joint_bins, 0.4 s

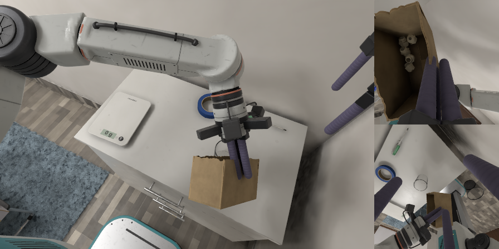R joints 159 36 25 78 101 114 155, 598 -387 369, 0 0 -100, 0 -100 0, 116. L joints 113 5 77 80 4 -79 70, 445 -252 243, -53 -53 -66, 2 -79 62, 9. Torso joints 613. Camera 267 -204 682, 46 23 -86, 45 -89 0

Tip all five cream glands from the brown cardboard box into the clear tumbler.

128 128 128 128 128 128 128 255 121 127 128 127 130 134 125 1 128
